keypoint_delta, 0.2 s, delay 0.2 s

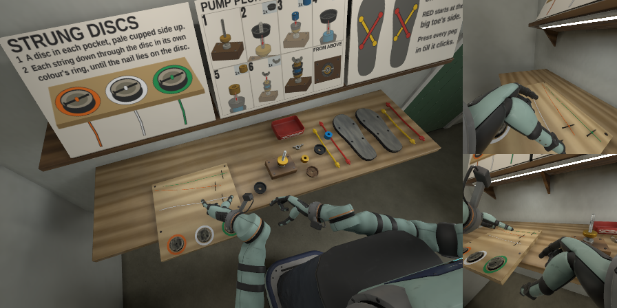R 121 739 230, -73 64 -24, -32 0 95, 39, tips 13 4 105, 12 75 105, 5 37 62. L -81 711 273, -9 64 76, 99 0 12, 60, tips 13 10 103, 13 -89 103, 5 -36 62. Base. Camera 802, -4 84 54, 100 4 0

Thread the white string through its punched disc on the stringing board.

R499500500502500496499500505t500500500i501500500m500499500 L499500500495501500504501501t500500500i500500500m500500499 B503462528
